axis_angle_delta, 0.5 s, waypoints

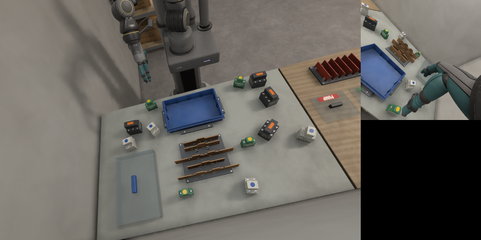R 364 -170 273, 0 0 -100, 100 0 0, 81, tips 13 -10 103, 18 89 104, 3 90 105. Base. Camera 897 -38 773, -48 -7 -87, 17 97 -17

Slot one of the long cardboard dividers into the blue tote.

position: 0.1 0.1 0.0; rotation: 0.16 0.98 -0.10 0.1
base: 8.0 10.8 1.1
